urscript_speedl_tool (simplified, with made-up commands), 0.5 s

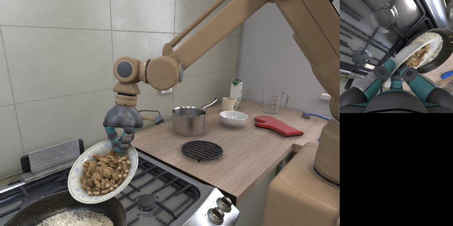R -134 302 617, -12 98 -17, -52 -21 -83, 0, tips 0 -14 121, 8 4 119, -8 4 119. Camera 478, 1 30 95, 100 -2 0

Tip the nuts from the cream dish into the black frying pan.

speedl(in_tool([-0.012, 0.071, -0.022, 0.61, 0.01, -0.21]), a=5)
rq_move(217)
set_thumb([0.000, 0.000, 0.000])
set_index([0.000, 0.000, 0.000])
set_middle([0.000, 0.000, 0.000])
